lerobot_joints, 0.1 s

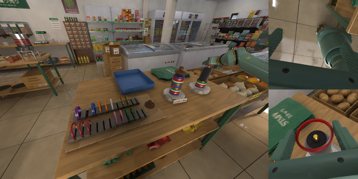R joints 116 78 -91 62 -132 45 18, 631 -751 219, 75 -51 -42, -56 -83 0, 70. L joints 168 68 -129 109 164 -130 84, 433 378 230, -1 0 -100, 0 -100 0, 110. Torso joints 190. Base. Head -20 34. Camera 219 -30 420, 78 -28 -56, -34 -94 0
{"right_j1.pos": 115.9, "right_j2.pos": 77.8, "right_j3.pos": -90.7, "right_j4.pos": 62.4, "right_j5.pos": -131.8, "right_j6.pos": 45.3, "right_j7.pos": 18.4, "right_grip.pos": 64, "left_j1.pos": 168.3, "left_j2.pos": 68.2, "left_j3.pos": -128.6, "left_j4.pos": 109.2, "left_j5.pos": 163.6, "left_j6.pos": -130.2, "left_j7.pos": 83.8, "left_grip.pos": 100, "t1.pos": 189.8, "forward.pos": 0.0, "left.pos": 0.0, "turn_left.pos": 0.0, "pan.pos": -19.7, "tilt.pos": 33.9}

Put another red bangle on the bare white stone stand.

{"right_j1.pos": 112.9, "right_j2.pos": 78.6, "right_j3.pos": -91.0, "right_j4.pos": 63.3, "right_j5.pos": -132.3, "right_j6.pos": 42.1, "right_j7.pos": 22.2, "right_grip.pos": 55, "left_j1.pos": 168.3, "left_j2.pos": 68.2, "left_j3.pos": -128.6, "left_j4.pos": 109.2, "left_j5.pos": 163.6, "left_j6.pos": -130.2, "left_j7.pos": 83.8, "left_grip.pos": 100, "t1.pos": 189.8, "forward.pos": -0.1, "left.pos": 0.0, "turn_left.pos": 0.0, "pan.pos": -19.6, "tilt.pos": 33.9}
